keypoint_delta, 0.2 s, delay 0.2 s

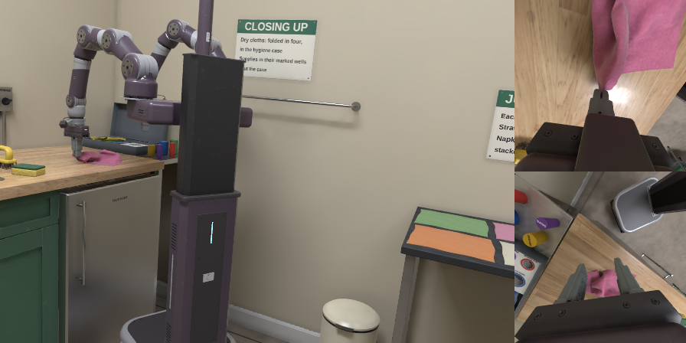R -509 198 1948, 0 100 0, 38 0 -92, 51. L -747 315 1770, 3 100 0, 93 -2 -37, 2. Base. Camera 1270, 2 18 98, 100 -9 0

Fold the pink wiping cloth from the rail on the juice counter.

R467525459509501502490501496 L486500496519497508528499504 B500500500
